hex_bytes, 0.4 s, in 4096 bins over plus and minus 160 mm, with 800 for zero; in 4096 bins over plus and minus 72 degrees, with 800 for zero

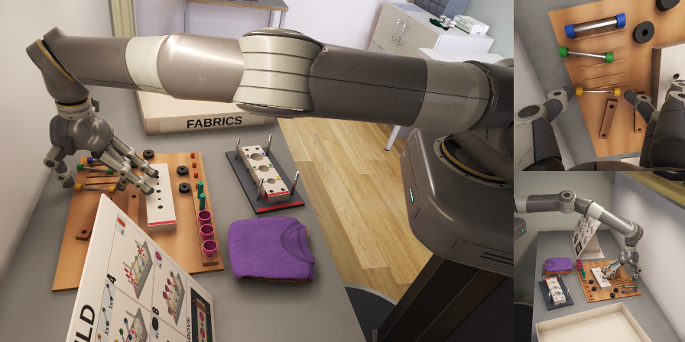R -287 550 587, 4 100 1, 100 -4 2, 91, tips 0 -59 176, 30 121 160, 0 55 178, -30 124 157. Camera 588, 9 62 78, 99 -14 0

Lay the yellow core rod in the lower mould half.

7FD7FD8498008008006268007B68008008157EB80086680080081F7DF
